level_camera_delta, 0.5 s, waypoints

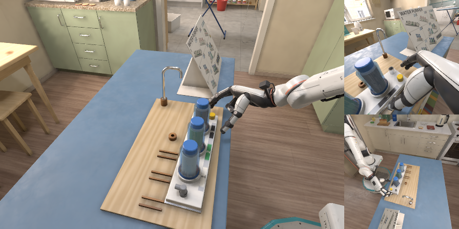R 167 539 599, -66 74 -13, -20 -1 98, 128, tips 22 -7 176, 34 141 178, 9 143 178, -14 57 94, -31 56 84. Base. Camera 606, -1 66 75, 100 2 0

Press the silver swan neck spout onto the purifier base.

R500467502500500500450t500527500i500475499m500476500r500500499l500500499 B500500500
